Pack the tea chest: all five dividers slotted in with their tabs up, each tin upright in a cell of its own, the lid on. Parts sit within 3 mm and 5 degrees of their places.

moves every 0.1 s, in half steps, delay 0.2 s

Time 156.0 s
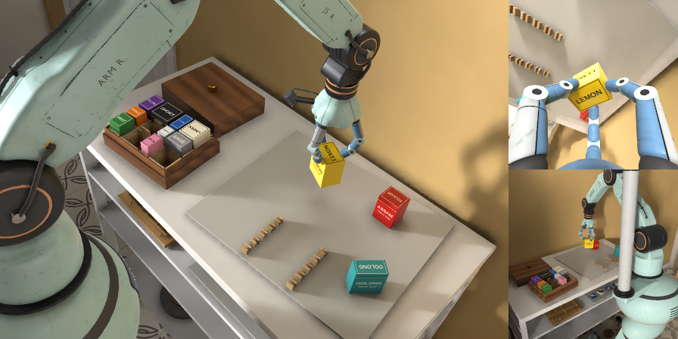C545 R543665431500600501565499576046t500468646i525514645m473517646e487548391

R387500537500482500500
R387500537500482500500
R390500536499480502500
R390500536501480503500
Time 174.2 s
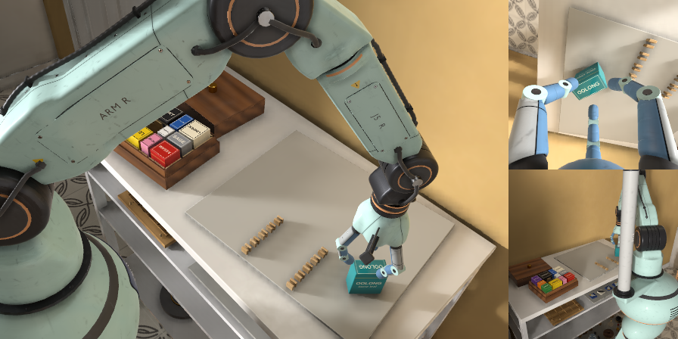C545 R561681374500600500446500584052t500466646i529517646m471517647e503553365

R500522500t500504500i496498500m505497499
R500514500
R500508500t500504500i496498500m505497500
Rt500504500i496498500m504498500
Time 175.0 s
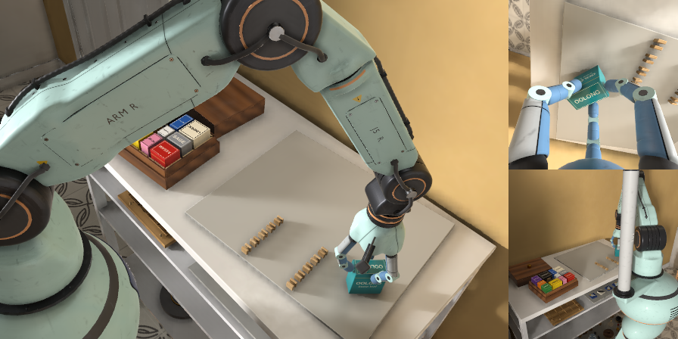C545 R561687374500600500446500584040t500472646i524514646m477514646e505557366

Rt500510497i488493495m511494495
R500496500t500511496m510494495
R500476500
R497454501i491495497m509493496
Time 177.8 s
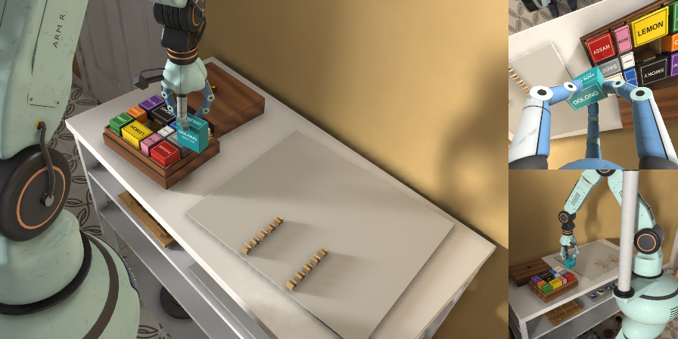C545 R469665453500600499506501600034t500474646i520512645m479512646e451534401

R424502567501510503500
R438508556501508503500
R456516540
R472520525
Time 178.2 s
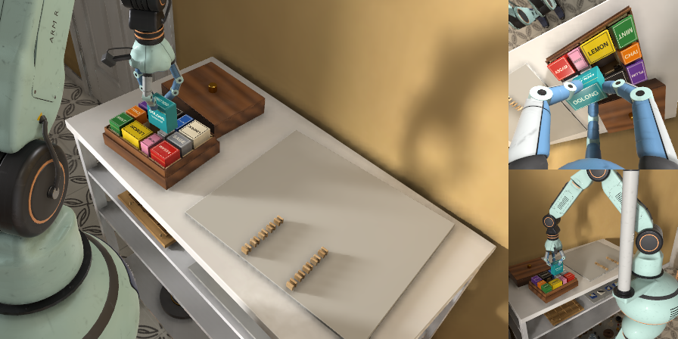C545 R451665469500600499515501599034t500474646i520512645m479512646e443539410

R488514512t500513495m513488493
R496504505500500500500
R500500500
hold
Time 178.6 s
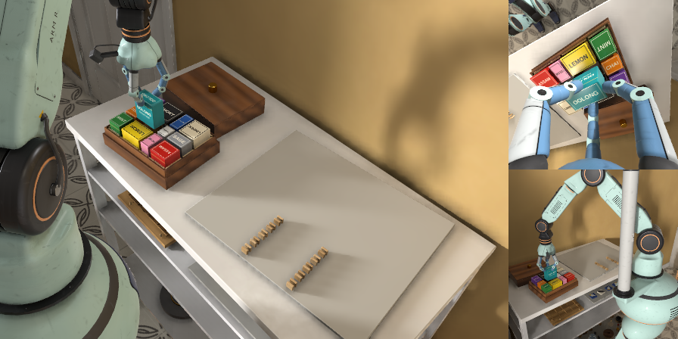C545 R444669475500600500517500599034t500474646i520512645m479512646e440543415

hold
hold
R501510503499500497500
R502520505497500497500
R500524504
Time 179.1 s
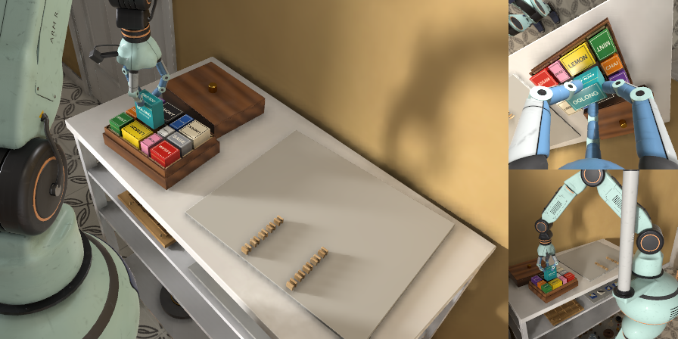C545 R444669475500600499517501599034t500474646i520512645m479512646e439543415

R501522503
R500522500
R501522498
R500526500
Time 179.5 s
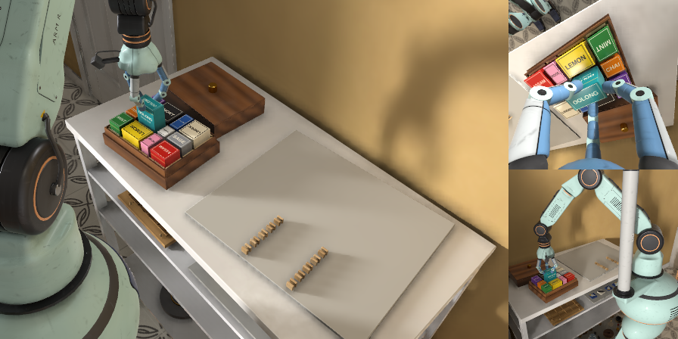C545 R444674476501600498517502599034t500474646i520512645m479512646e439546418

R500528500
R500530500
R500532500
R500520500
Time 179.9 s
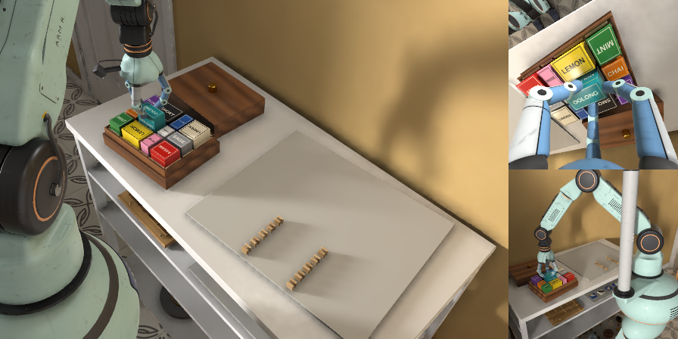C545 R444679476501600498517502599034t500473646i520512645m479512646e440549421

R500506500i490493496m513487493
hold
hold
Rt500510497i493495497m510491495
Rt500503499i498498499m504497499
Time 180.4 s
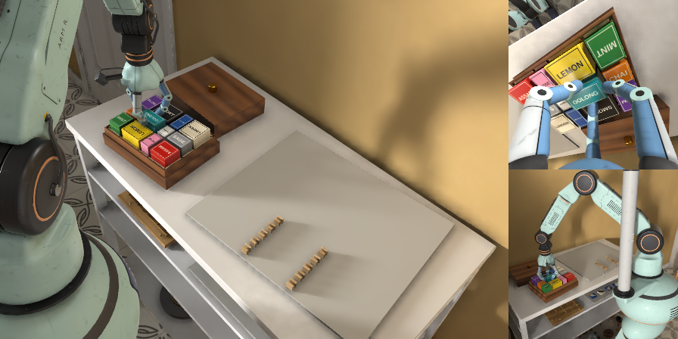C545 R444684476501600498517502599034t500473646i520512646m478511646e440552423

Rt500499500i501501500m499501500
Rt500497500i503502500m497502500
Rt500497500i503502500m497502500
hold
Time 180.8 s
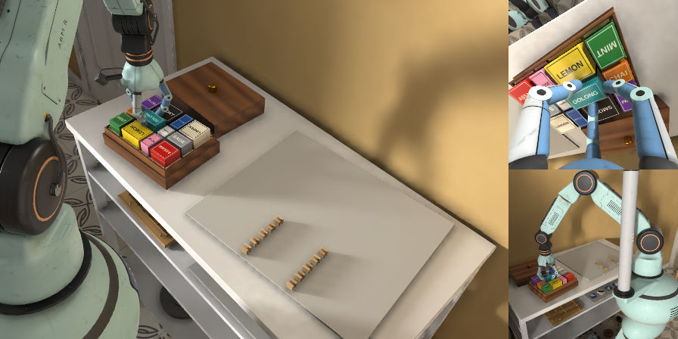C545 R444684476501600498517502599037t500472647i521512646m477513647e440552423

Ri504502500m497502500
hold
Ri503502501
Rt500499500i502501501
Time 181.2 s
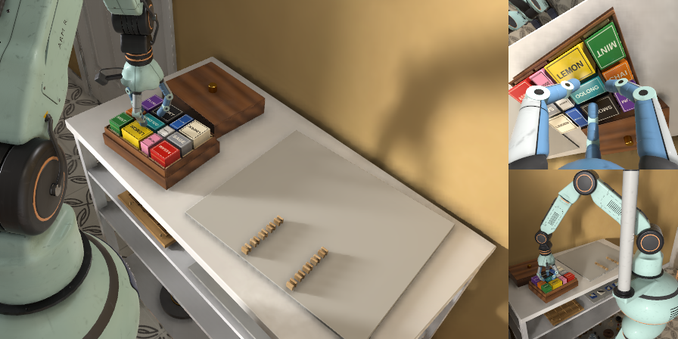C545 R444684476501600498517502599043t500469647i525514646m474514646e440552423

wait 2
R514488517t500505500i496497500m504498500
R530476535t500505500
R548482554t500505500i496497500
R561492569i497498499m502499499
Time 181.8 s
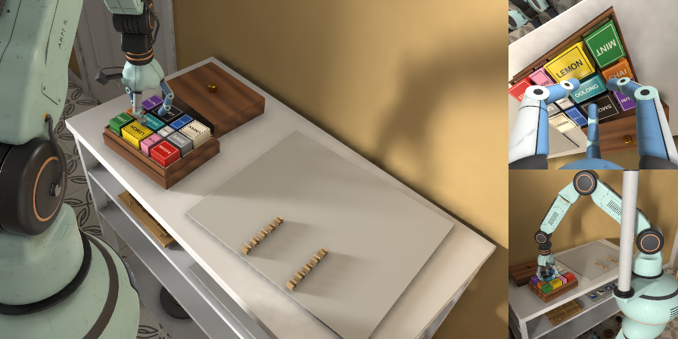C545 R445683477501600498517501599045t500469647i526515647m473515646e440552423

R571498582502500501500t500506498i492496497m508496497
R575498588t500502499i496498499m503498499
R576500589t500506498i493496497m507496498
R574500585504500500500t500498501i504502502m497502502
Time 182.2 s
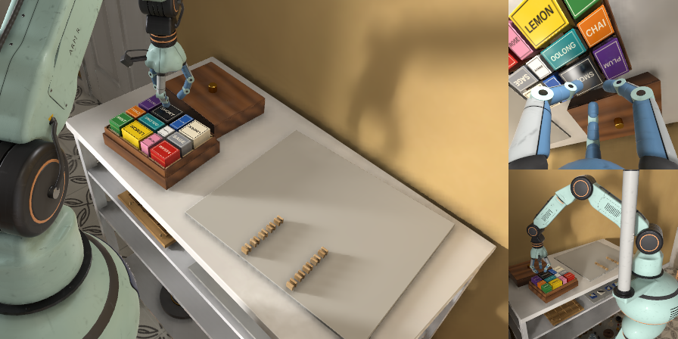C545 R458680492501600498517502598034t500475646i521512646m478513645e446560427

R565502575
R557506565i505503502
R539516546502500501500m498501501
R524522530
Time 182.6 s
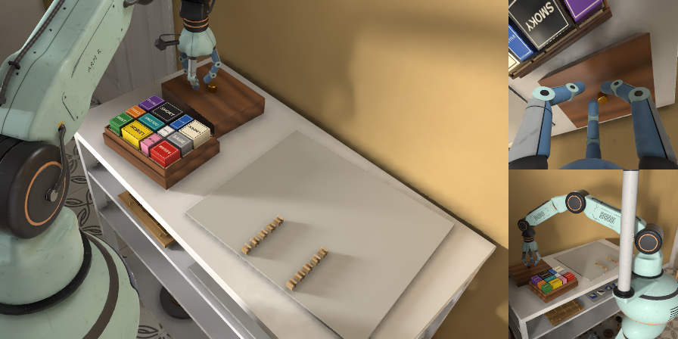C545 R474680510500600499517501599031t500476646i520511646m480512646e454579434

R512516516
hold
hold
hold
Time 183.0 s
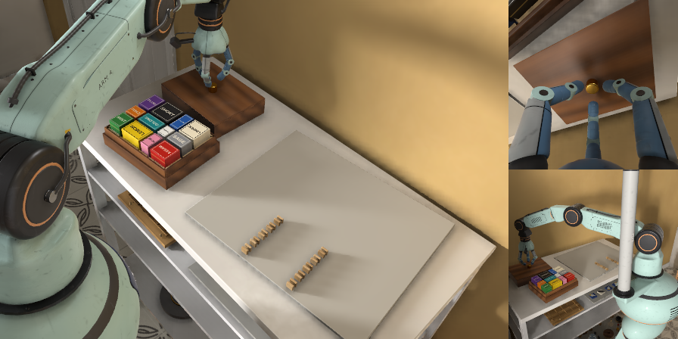C545 R480684517499600499517501599035t500475646i522513646m478513647e456595437

R503506499
R505512498
R505518498
R503522497
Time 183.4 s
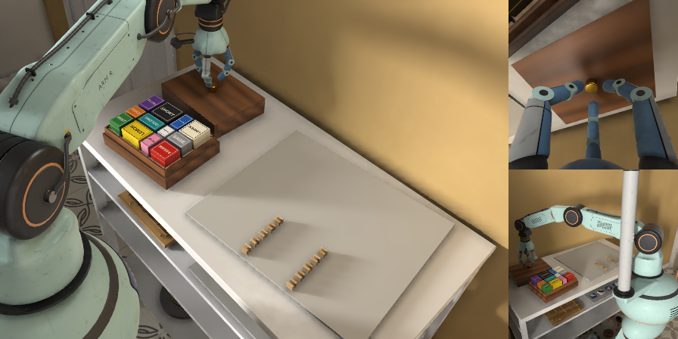C545 R480684517500600500517500599035t500475646i522513646m478513647e456595437

R501522498
R500518500t500504500i496498500m504497500
R501512503
R500506500t500504500i496498500m505497500
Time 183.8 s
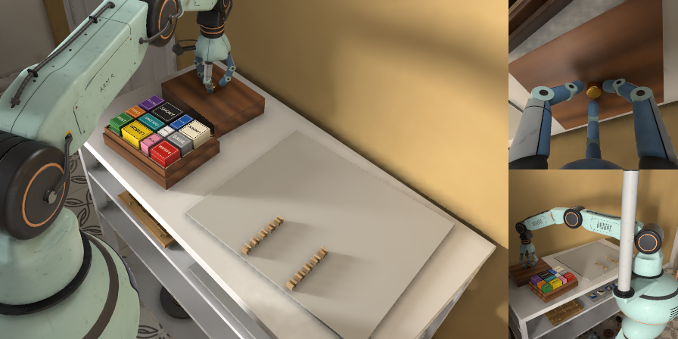C545 R481689517500600500517500599035t500475646i522513646m478513647e457597438

Rt500504500i496498500m505498500
R500500500t500504500i496498500m505498500
Rt500504500i496498500m505497500
Rt500504500i496497500m501499499
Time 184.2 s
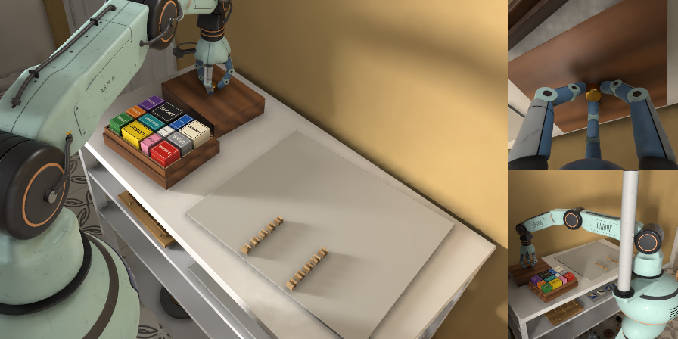C545 R481690517500600500517500599025t500480646i518510646m483510647e457599438

Rt500504498i494496497m507496496
R500502500t500513493i482490489m519490488
Rt500520488i474485481m527485481
Rt500516492i480488487m522488487
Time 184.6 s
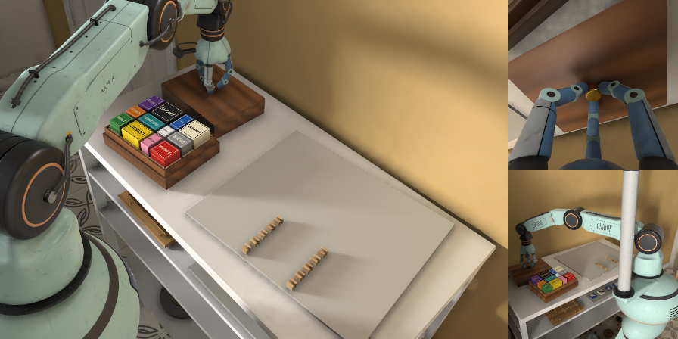C545 R481690517500600500517500599019t500482647i515509647m485509647e457599438

R500496500m521488487
R498476499
R499450497t500516491i478488486m522488486
R493424490t500519490i476487484m525486484
R486412476500498500500t500521488i473485481m527485481
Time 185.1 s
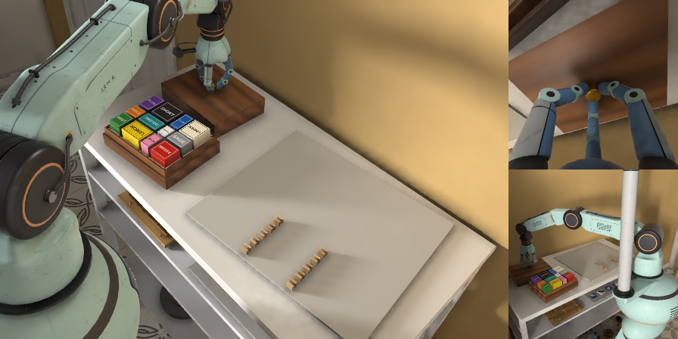C545 R481689517500600500517500599017t500483646i515508646m486508646e457597438

R469416451500494500500t500522487i472484479m528484479
R452432426498492499500
R440462408498492499500
R434486398497492501500
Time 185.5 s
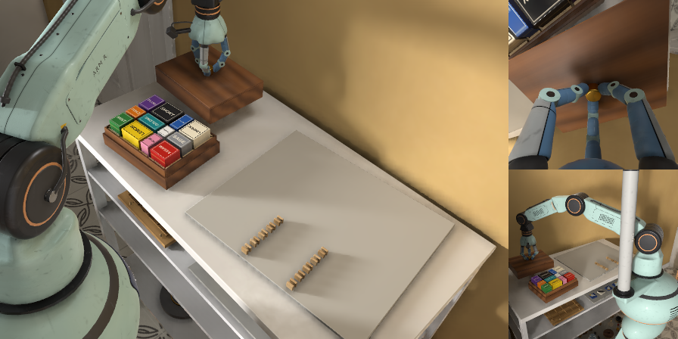C545 R477672511500600501515499599017t500484646i514508646m486508646e455576433

R435498396497494501500
R437500402497494501500
R443500411497494501500
R451502423
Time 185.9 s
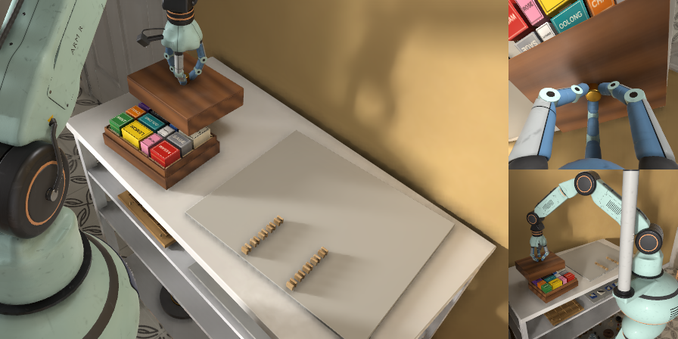C545 R464667490500600501510499600017t500484645i514508646m486508646e449552421

R464508442499498502500
R476512461
R487508481
hold
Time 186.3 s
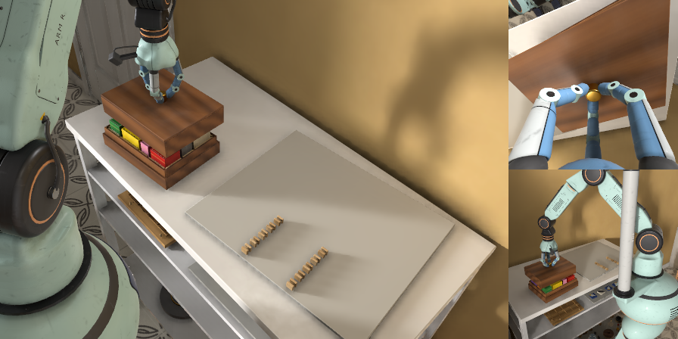C545 R453668474500600500506500600017t500484645i514509646m486508646e444542413

R500498500
hold
Rm529485480
hold
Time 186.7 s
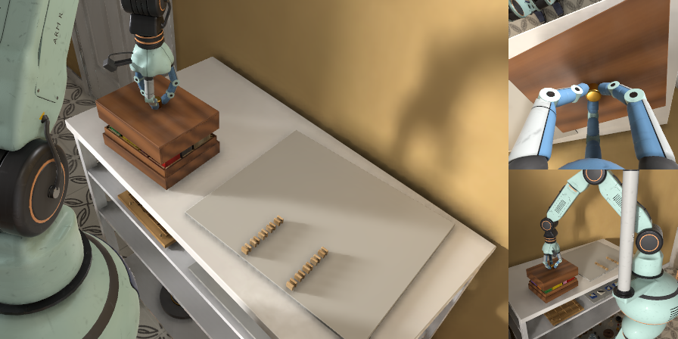C545 R452669471500600500506500600017t500484645i514509646m486508646e443541413

R500502500500498500500
R501508498503496499500
R501514498503496499500
R500520500
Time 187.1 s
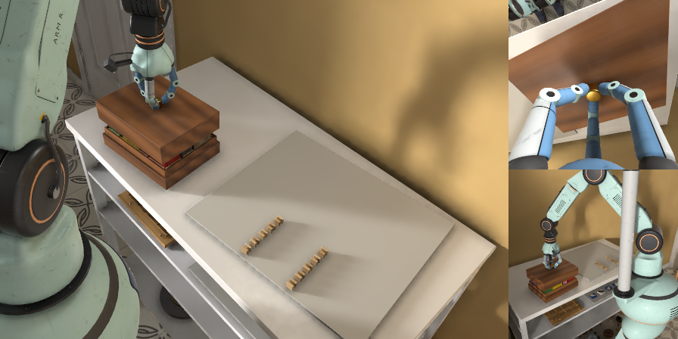C545 R452670471500600500505500600017t500484645i514508646m486508646e443542413

R500520500
R500518500
R500514500
R500510500
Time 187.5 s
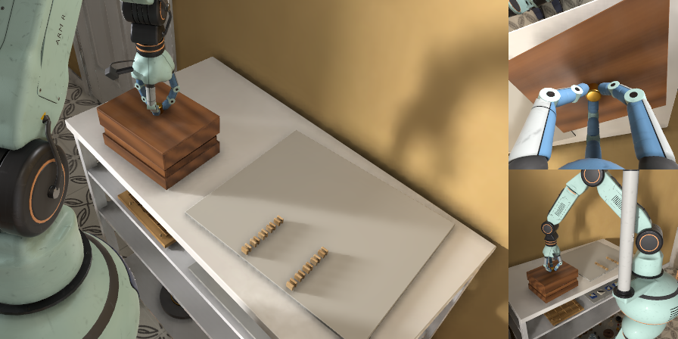C545 R452674471500600501504499600017t500484645i514508646m486508646e444544415

R500510500
R500514500
R500516500
R500516500
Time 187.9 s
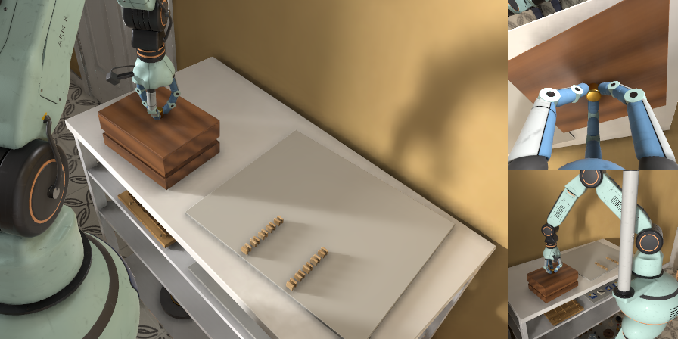C545 R452678471500600501504499600017t500484645i514508646m486508646e444545416

R500512500
R500508500
R500506500
hold
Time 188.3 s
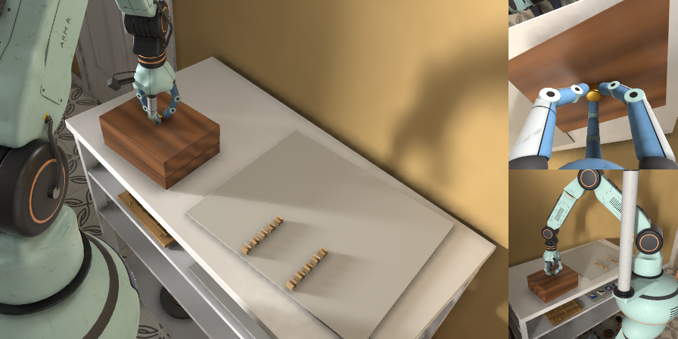C545 R452681471500600501504499600017t500484645i514508646m486508646e444547418

hold
R500504500t500511495i485491491m515492492
Rt500500501i499500500m501500500
Rt500498500i502501500m498501500
Rt500496500i503502500m497502500
Rt500489500i509505500m490506500
R500500500t500487500i511506500m488507500
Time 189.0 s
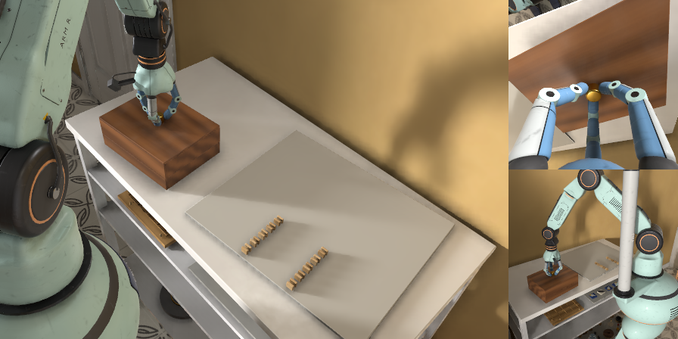C545 R452681471500600501504499600021t500482646i516510646m484509646e445548418

Rt500491500i508504500m491505500
Rt500497500m496502500
hold
hold
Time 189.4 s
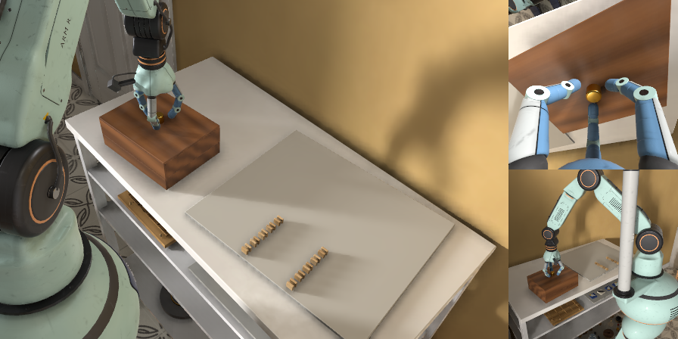C545 R452682471500600501504499600044t500470646i526515646m474515646e445548419

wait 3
R500498500
R500484500t500487500i511507500m489506500
R500462500t500483500i514509500m486508500
R499438497t500485500
R500418496i507504500
R496412480m497502500
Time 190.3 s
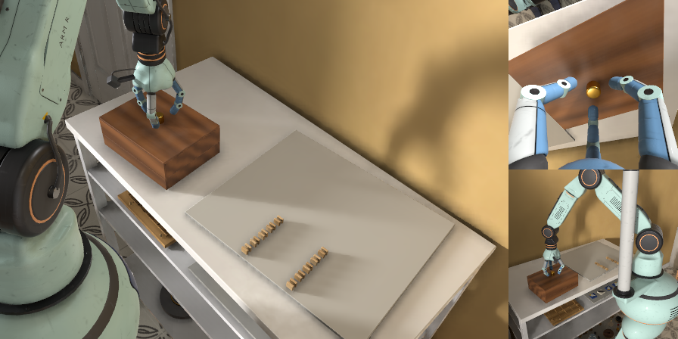C545 R452678471500600501504499600062t500460646i534519647m466519647e444546416

R491414457
R488432440
R487456431
R489476436
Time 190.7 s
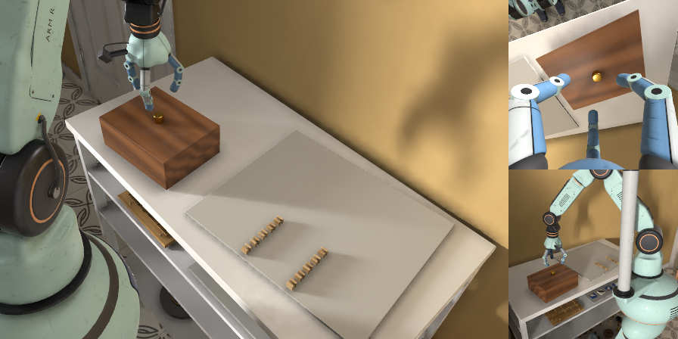C545 R451659466500600502504498600077t500453646i540523647m460523646e442534404

R492488450
R493492466
hold
R499500497
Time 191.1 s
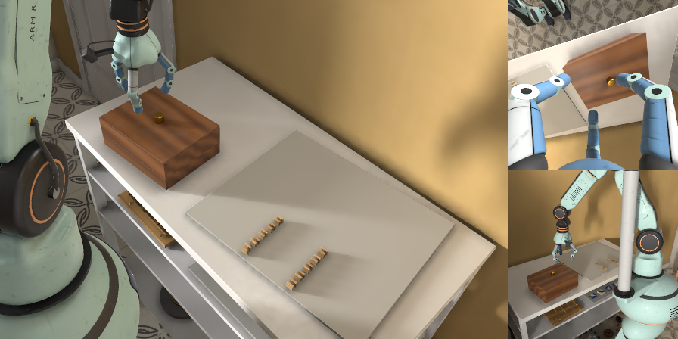C545 R448652453500600502504498600077t500453646i540523647m460523646e440526392

hold
hold
hold
hold
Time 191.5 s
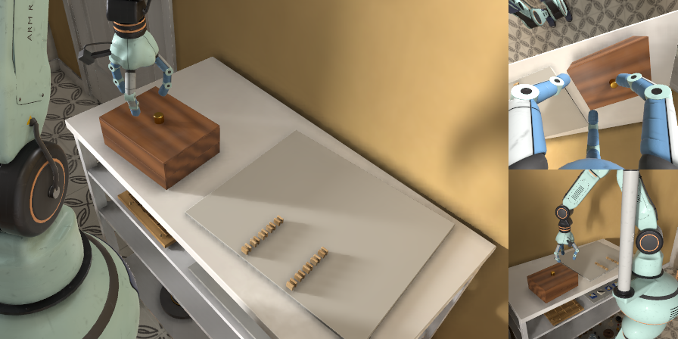C545 R448652451500600501504499600077t500453646i540523647m460523646e440525390

hold
hold
hold
hold
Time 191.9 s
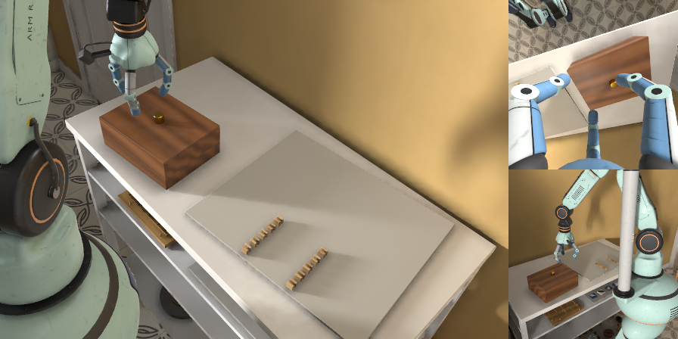C545 R448652451500600501504499600077t500453646i540523647m460523646e440525390

hold
hold
hold
hold
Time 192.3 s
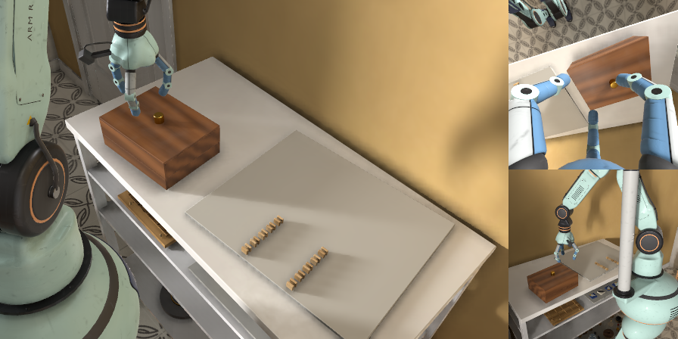C545 R448652451500600501504499600077t500453646i540523647m460523646e440525390

done
